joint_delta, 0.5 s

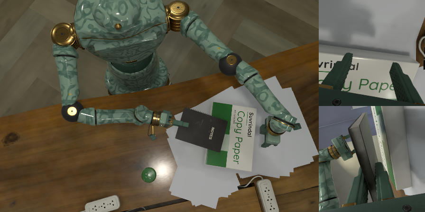R joints 95 12 -102 92 -32 -21 -148, 572 187 107, 40 91 -9, -4 -8 -100, 13. L joints 116 34 -101 16 -110 102 -162, 702 509 130, 20 -1 -98, 91 -38 19, 60. Torso joints 172. Camera 728 39 1286, -22 4 -97, 21 98 0

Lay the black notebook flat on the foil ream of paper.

R345323745181255851353487 L501505500510500499506500
